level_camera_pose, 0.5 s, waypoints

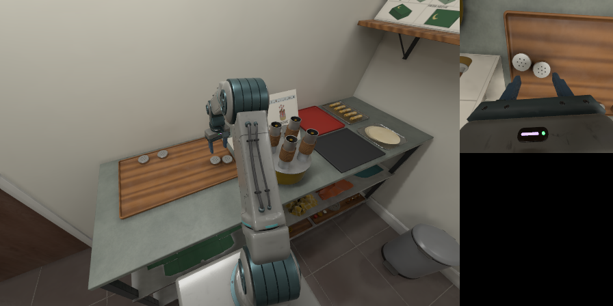R -57 612 661, 0 100 0, -84 0 -54, 66. Base. Head -23 44. Camera 1545, 0 70 71, 100 0 0
R486653415500600500416500446066 B500500500 E500500

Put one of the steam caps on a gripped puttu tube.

R481660416500600499443500418079
